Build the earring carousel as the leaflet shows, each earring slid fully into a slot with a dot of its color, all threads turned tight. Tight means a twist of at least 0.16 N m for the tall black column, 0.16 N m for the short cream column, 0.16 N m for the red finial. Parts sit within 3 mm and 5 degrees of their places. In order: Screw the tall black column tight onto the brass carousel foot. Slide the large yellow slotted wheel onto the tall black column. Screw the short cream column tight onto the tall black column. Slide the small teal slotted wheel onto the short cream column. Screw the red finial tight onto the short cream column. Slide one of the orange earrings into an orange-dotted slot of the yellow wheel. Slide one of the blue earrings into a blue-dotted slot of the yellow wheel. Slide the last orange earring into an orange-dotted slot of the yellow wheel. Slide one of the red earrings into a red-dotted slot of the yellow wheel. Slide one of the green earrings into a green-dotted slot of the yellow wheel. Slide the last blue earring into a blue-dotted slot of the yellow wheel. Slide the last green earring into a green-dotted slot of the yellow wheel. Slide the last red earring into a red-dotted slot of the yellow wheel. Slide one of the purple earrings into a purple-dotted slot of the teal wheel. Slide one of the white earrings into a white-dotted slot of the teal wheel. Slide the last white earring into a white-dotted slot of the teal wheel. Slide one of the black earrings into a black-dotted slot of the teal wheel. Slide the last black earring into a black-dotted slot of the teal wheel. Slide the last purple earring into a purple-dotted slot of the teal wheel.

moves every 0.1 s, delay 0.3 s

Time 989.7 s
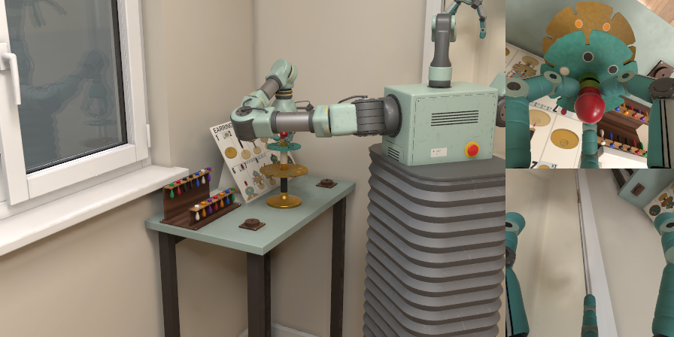C516 R662531745490591541416470545142t500418647i571541647m429541647e730511718 L526627765500600500543500410023t500520633i517490633m483490633e496599710

L501498499501569500500t500489493i485510488m516508488e496476492
L501498499501576500500i486509490
L501497499501578500500
L501497499500578500500
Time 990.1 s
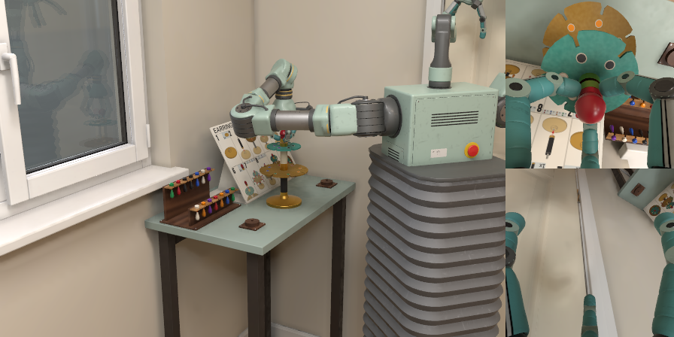C516 R662531745490591541416470545142t500418647i571541647m429541647e730511718 L526628765500600500504500400021t500519632i516491632m484492632e495594708

L501497499500579500500
L501497499500579500500
L501498499501579500500
L501498499501579500500
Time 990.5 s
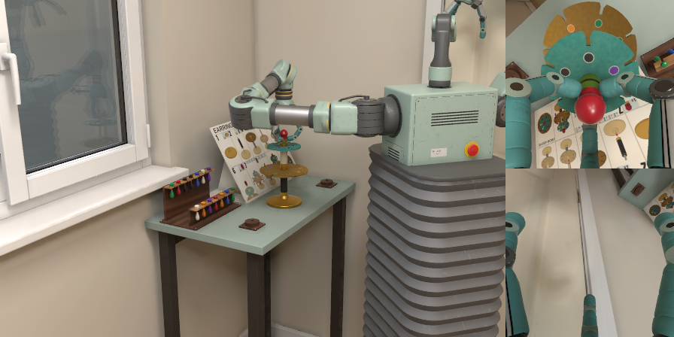C516 R662531745490591541416470545142t500418647i571541647m429541647e730511718 L526628765500600500428500431020t500519632i516491632m485491632e494589706

L501498499501579500500
L501498499500579500500
L501498499500579500500
L501498499500579500500
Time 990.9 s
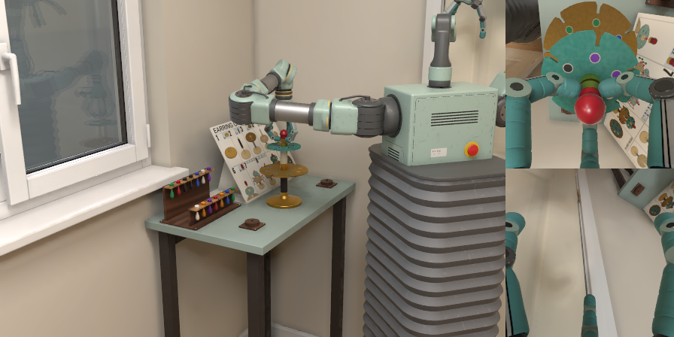C516 R662531745490591541416470545142t500418647i571541647m429541647e730511718 L526628765500600500401500510020t500519631i516491632m485491632e494585705

L501498500500579500500
L501498499500579500500
L501498499500579500500
L501498499500579500500
